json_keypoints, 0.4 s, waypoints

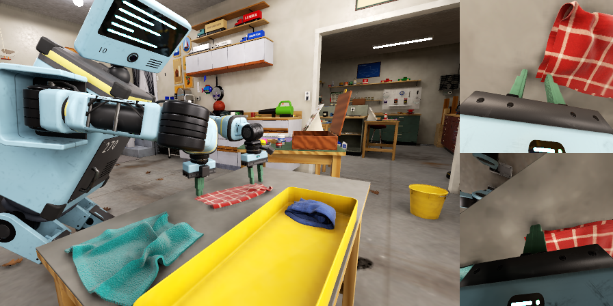R 403 -35 14, -5 8 -100, 84 55 0, 0. L 641 74 16, 7 -2 -100, -88 -47 -5, 36. Base. Camera 449 -815 302, 9 98 -18, 100 -9 -2
{"right": {"points": [408.7, -44.4, 133.4, 394.3, -40.4, 14.0, 411.1, -29.5, 14.0]}, "left": {"points": [632.1, 77.3, 135.5, 615.9, 61.3, 14.3, 665.5, 87.7, 17.3]}, "base": [0.0, 0.0, 0.000]}

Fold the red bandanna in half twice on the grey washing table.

{"right": {"points": [408.9, -44.5, 130.4, 394.3, -40.4, 11.0, 411.1, -29.5, 11.0]}, "left": {"points": [632.9, 78.6, 132.8, 616.8, 62.6, 11.6, 666.3, 89.1, 14.6]}, "base": [-0.1, -0.2, 0.000]}
